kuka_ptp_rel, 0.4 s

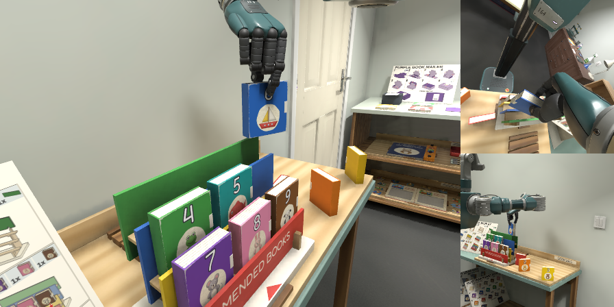R joints 95 34 -92 90 132 -94 -94, 449 -49 328, -1 1 -100, -89 46 1, 9, tips 15 29 124, 16 61 125, 6 44 63, -10 43 56, -22 42 51. Torso joints 787. Base. Camera 219 344 373, 59 -74 -34, -79 -61 -5

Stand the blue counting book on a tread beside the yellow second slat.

PTP_REL {A1 -4.82, A2 -6.09, A3 -2.20, A4 -0.85, A5 -5.22, A6 -3.52, A7 -14.12}
GRIP(0.0)
